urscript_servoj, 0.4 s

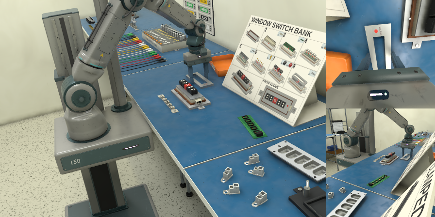R joints -94 34 19 97 -13 52 114, -95 507 15, 0 0 -100, 6 -100 0, 58. Torso joints 401. Base. Camera 1250 28 601, -87 20 -45, 28 95 -12
servoj([-1.6327, 0.5903, 0.3241, 1.6881, -0.2288, 0.9057, 1.9889])
rq_move(120)
set_torso([0.401])
set_base([0.000, 0.000, 0.0000])

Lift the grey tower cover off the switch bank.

servoj([-1.6321, 0.5876, 0.3243, 1.6913, -0.2283, 0.9053, 1.9887])
rq_move(85)
set_base([0.000, 0.000, 0.0002])
